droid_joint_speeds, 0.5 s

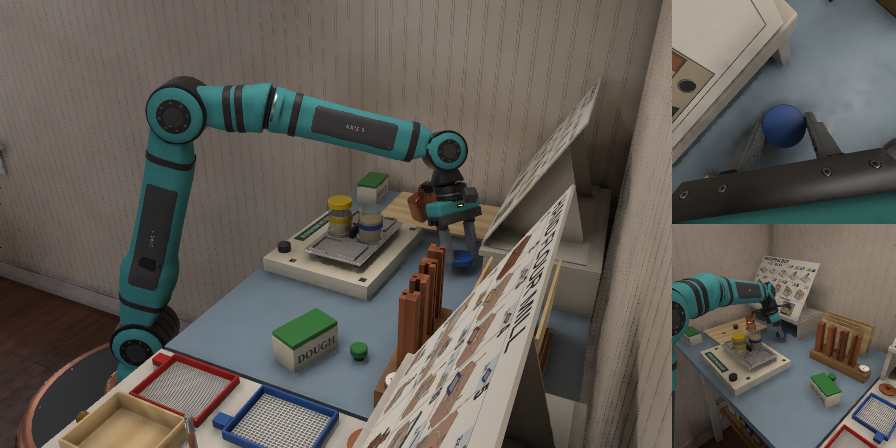R joints -5 12 92 -19 65 -115, 820 -3 42, 20 -28 -94, -81 -59 0, 53. Base. Camera 674 -1053 616, -10 89 -44, 99 11 -2

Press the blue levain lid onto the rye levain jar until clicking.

[-0.02, -0.07, -0.19, 0.01, 0.29, 0.03, 0.60, 0.000, 0.000, 0.000]
